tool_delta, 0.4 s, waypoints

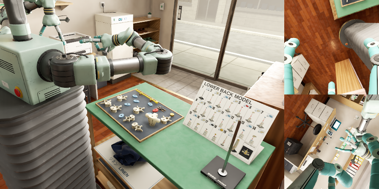R -269 324 1094, -90 33 29, -29 -94 17, 107, tips 0 27 97, 68 39 147, -68 39 147. L -512 325 1199, 0 100 0, 82 0 -57, 142, tips 0 82 147, 71 -41 147, -71 -41 147. Base. Camera 778, 2 49 87, 100 -3 0

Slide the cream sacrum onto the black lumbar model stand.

R420530447450458525501t500500501i500500500m500500500 L500500500500500500500 B500500500
